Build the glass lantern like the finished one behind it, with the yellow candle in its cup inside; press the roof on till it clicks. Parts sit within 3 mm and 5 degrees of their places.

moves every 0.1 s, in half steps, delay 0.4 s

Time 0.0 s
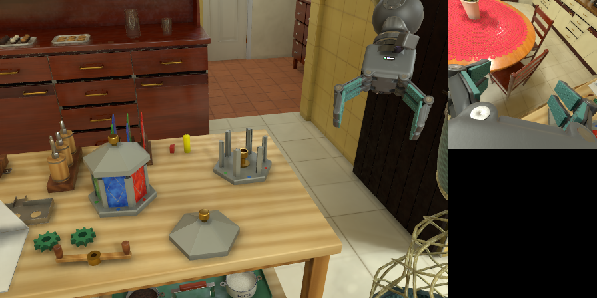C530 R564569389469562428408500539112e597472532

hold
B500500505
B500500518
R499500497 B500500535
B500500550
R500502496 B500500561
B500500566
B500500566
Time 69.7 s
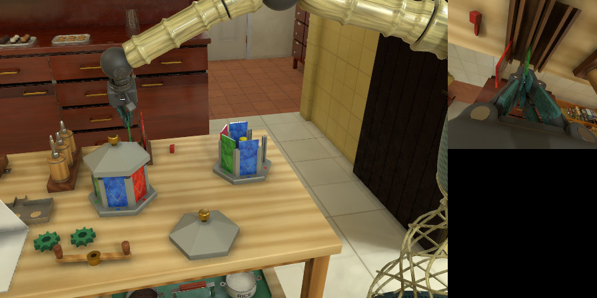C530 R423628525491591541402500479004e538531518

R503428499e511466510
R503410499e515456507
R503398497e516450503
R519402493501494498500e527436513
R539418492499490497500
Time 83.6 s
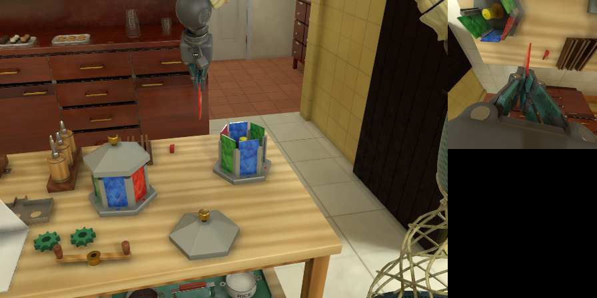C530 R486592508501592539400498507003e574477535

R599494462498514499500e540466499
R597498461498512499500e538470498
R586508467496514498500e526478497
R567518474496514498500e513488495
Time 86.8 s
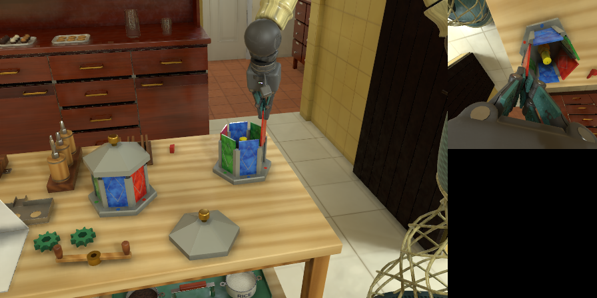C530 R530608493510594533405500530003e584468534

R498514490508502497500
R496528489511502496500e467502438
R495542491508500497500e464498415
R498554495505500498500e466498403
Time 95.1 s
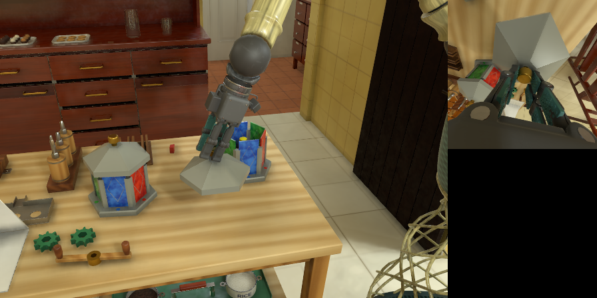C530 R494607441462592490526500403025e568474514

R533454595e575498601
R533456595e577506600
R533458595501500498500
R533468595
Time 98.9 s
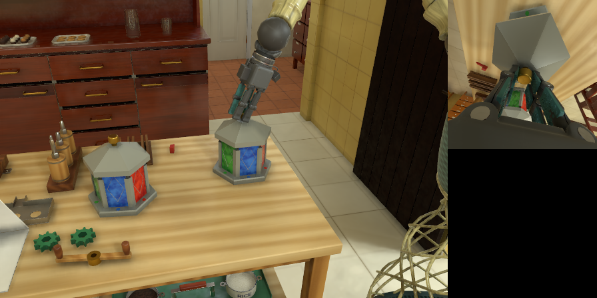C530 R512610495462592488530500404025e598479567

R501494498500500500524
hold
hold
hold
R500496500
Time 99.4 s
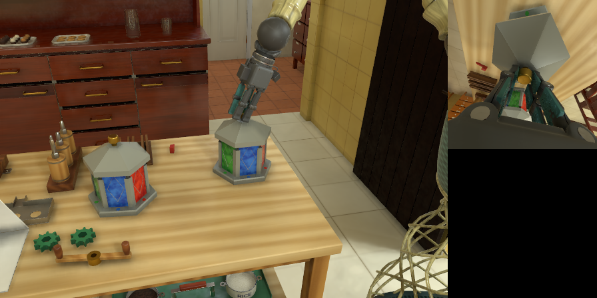C530 R512610495463592488529500404025e598479566

R500482500
R504460500e527492513
R508436502e545488521
R523426506e564486528
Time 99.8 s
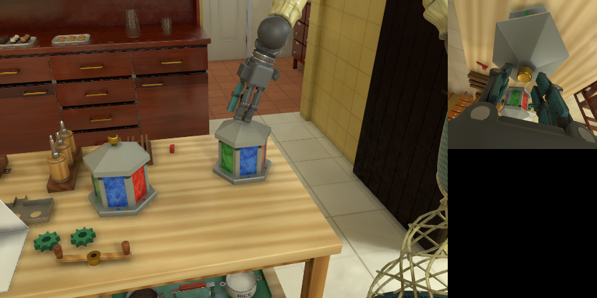C530 R512609495463592488529500404049e598479566

R547426513e583486536
R564436519e591492542
R572450520e590498544
R562466518
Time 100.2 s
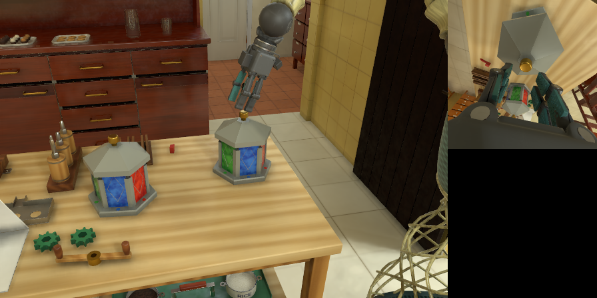C530 R513601495462592488530500404049e604477569

R542480513
R522490506
R508498502
hold
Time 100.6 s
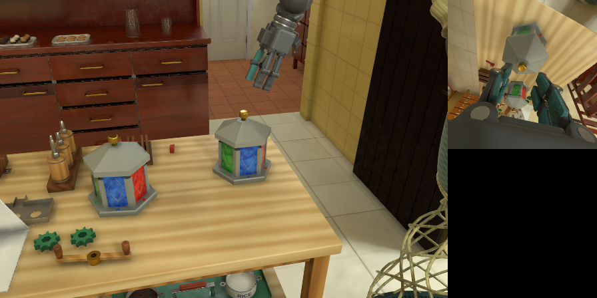C530 R527586500462592488530500405049e623475577

hold
hold
hold
hold
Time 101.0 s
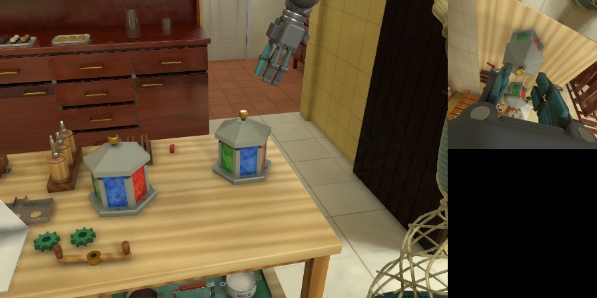C530 R532584501462592488530500405049e630476580

hold
hold
hold
hold
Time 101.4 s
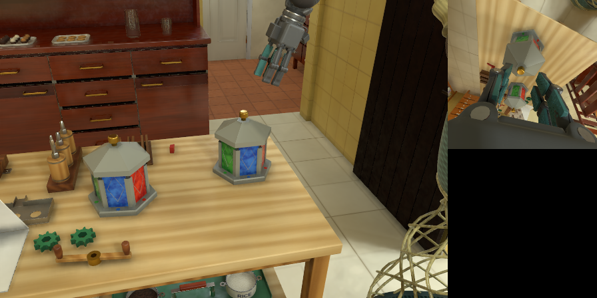C530 R532584501462592488530500405049e630475580

hold
hold
hold
hold
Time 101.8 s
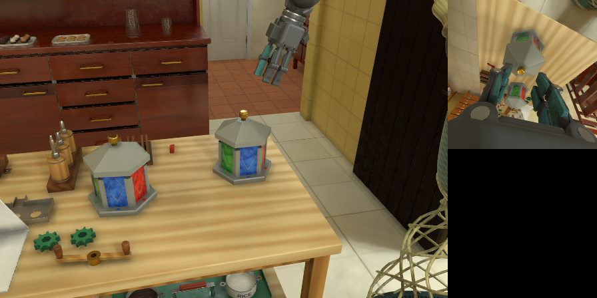C530 R532584501462592488530500404049e630475580

done
